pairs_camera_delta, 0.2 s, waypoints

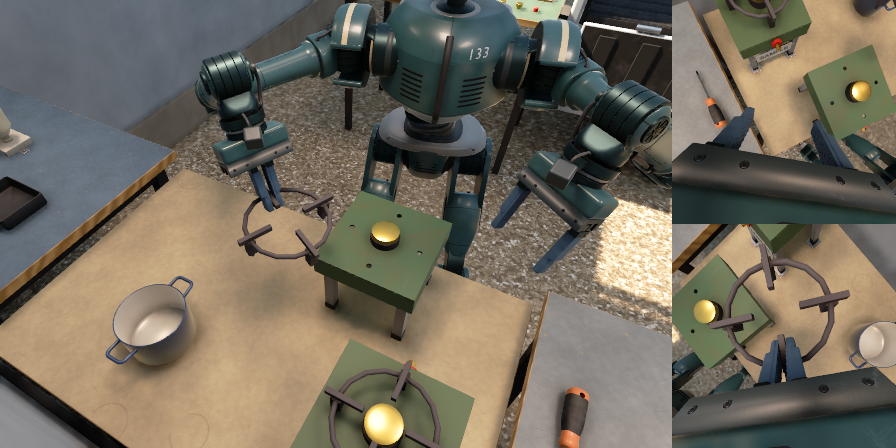R -107 -38 715, 25 85 47, -82 44 -37, 8. L 268 26 614, -36 74 58, -42 -68 60, 80. Base. Camera 803, -2 -67 -74

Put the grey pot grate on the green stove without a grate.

R: position x=+32 y=-12 z=+10 rotation rx=-1.2 ry=-4.6 rz=-7.0 grip=-8 | L: position x=+0 y=+0 z=+0 | base forward=+0 left=+0 turn_left=+0.0
